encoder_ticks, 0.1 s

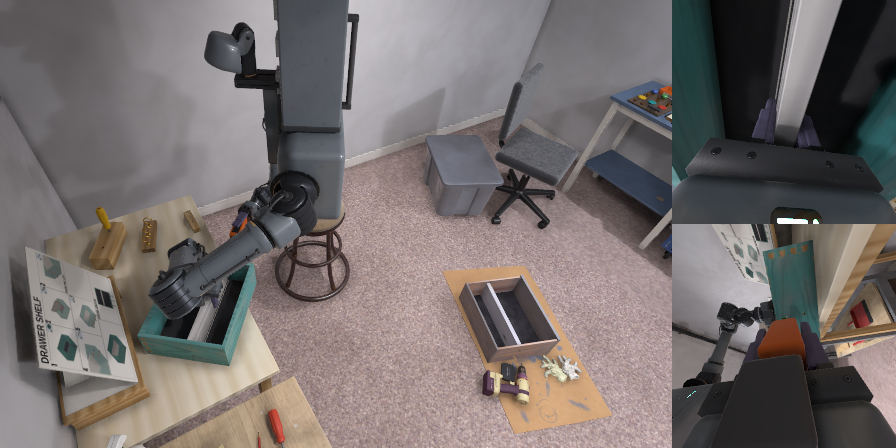R joints 31 52 -118 86 55 39 143, 294 -150 970, 40 92 0, 0 -1 -100, 46. L joints 73 37 -115 109 -60 -25 60, 342 181 947, 0 0 -100, 99 -15 0, 24. Torso joints 786. Base. Camera -13 1000 2222, -5 -69 -72, -100 2 5
2404,2635,703,3023,2678,2488,3673,46,2874,2473,735,3290,1369,1769,2726,24,786,0,0,2048

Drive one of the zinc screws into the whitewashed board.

2404,2635,704,3025,2678,2487,3673,36,2875,2471,736,3291,1367,1768,2729,0,787,0,0,2048
